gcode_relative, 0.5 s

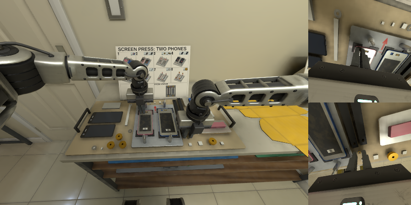R 346 -146 853, 0 0 -100, 1 -100 0, 15. L 480 46 860, 0 0 -100, 1 -100 0, 5. Base. Camera 124 -3 1229, 75 -2 -66, -3 -100 0

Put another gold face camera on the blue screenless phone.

T1 G91 G1 X-0.5 Y-0.3 Z-4.0
T2 G91 G1 X0.0 Y0.0 Z0.0 A0.0 B0.0 C0.0 S7.3
